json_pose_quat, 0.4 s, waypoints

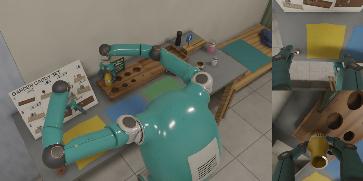R 584 38 904, 0 1 -100, -69 -72 -1, 39, tips 0 -29 145, 12 29 147, -12 27 146. L 341 393 1024, 1 0 -100, 0 -100 0, 126, tips 0 75 145, 12 -74 147, -12 -74 147. Base. Camera -460 566 2074, 54 -39 -74, -59 -81 0
{"right": {"position": [0.584, 0.038, 0.904], "rotation": [0.004, -0.927, 0.374, 0.001], "gripper": 0.039, "thumb": [0.000, -0.029, 0.145], "index": [0.012, 0.029, 0.147], "middle": [-0.012, 0.027, 0.146]}, "left": {"position": [0.341, 0.393, 1.024], "rotation": [0.002, 1.000, 0.000, 0.005], "gripper": 0.126, "thumb": [0.000, 0.075, 0.145], "index": [0.012, -0.074, 0.147], "middle": [-0.012, -0.074, 0.147]}, "base": [0.000, 0.000, 0.000]}

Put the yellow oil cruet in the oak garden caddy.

{"right": {"position": [0.584, 0.038, 0.894], "rotation": [-0.002, -0.926, 0.377, -0.001], "gripper": 0.025, "thumb": [0.000, -0.011, 0.140], "index": [0.012, 0.014, 0.143], "middle": [-0.012, 0.014, 0.143]}, "left": {"position": [0.341, 0.392, 1.025], "rotation": [0.000, 1.000, 0.001, 0.000]}}
